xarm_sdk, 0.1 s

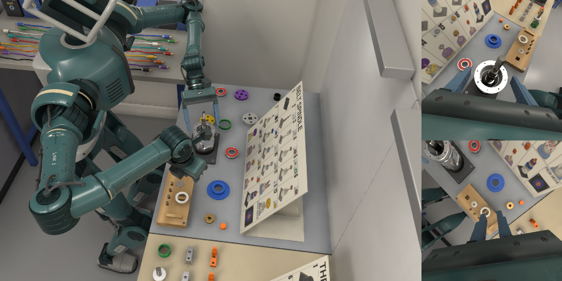R 388 -253 176, 12 24 -96, 88 -48 -1, 23. L 384 3 112, 25 -66 -71, -94 -35 0, 87. Base. Camera 517 -911 1103, -8 65 -76, 99 13 1
right.set_servo_cartesian([387.5, -252.9, 176.0, -179.6, -15.8, 61.4])
right.set_gripper_position(176)
left.set_servo_cartesian([384.3, 3.4, 112.0, -179.8, -44.8, -69.6])
left.set_gripper_position(674)
base.move(0.0, 0.0, 0.0)

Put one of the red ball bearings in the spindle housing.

right.set_servo_cartesian([401.7, -219.6, 159.7, -179.7, -20.0, 65.4])
right.set_gripper_position(199)
left.set_servo_cartesian([377.0, 32.5, 124.3, -179.5, -43.0, -69.8])
left.set_gripper_position(627)
base.move(-0.2, 0.0, 0.0)
